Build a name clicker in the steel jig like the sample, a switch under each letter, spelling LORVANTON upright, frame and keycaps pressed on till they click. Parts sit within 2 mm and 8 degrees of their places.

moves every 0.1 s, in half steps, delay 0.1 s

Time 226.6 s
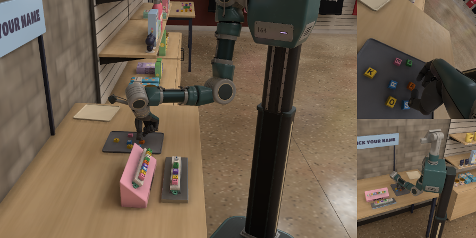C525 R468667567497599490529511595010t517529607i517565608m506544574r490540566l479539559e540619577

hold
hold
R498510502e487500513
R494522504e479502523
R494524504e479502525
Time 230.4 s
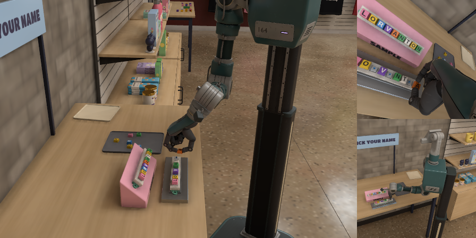C525 R504656519510599499402510515006t518532606i518561608m507545563r490543556l478542551e540622596

R479516441498486500500e462492460
R483508471e469494478
hold
R500500500
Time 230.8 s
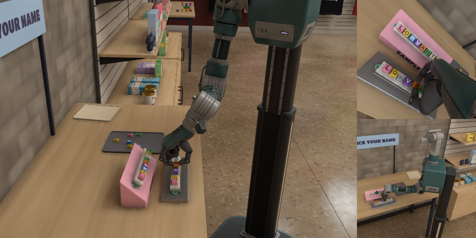C525 R500659506511599500401511500006t518532606i518561608m507545563r490543556l478542551e533620588

hold
hold
R502498498
R504500498500502502500
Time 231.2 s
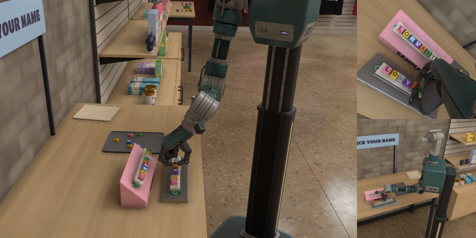C525 R500659506511599500401511500006t518532606i518561608m507545563r490543556l478542551e533620588

R504502498t499505498i501492496
Re490498502
R502504500e480496503
R502506500e478496505
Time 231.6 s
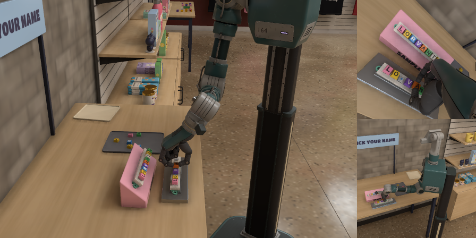C525 R501660505510599499401510501006t518532607i518560608m507545563r490543556l478542551e533620588

R502508500e484498503
R502506500
R502506502
R504508502
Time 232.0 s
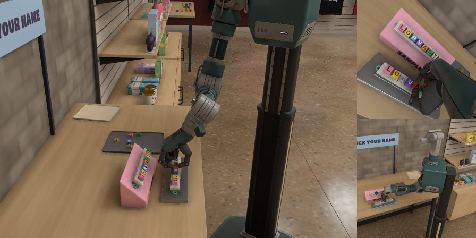C525 R500661505510599499401510501006t517532607i518560608m507545563r490543556l478542551e530620588

hold
hold
R502500500
hold
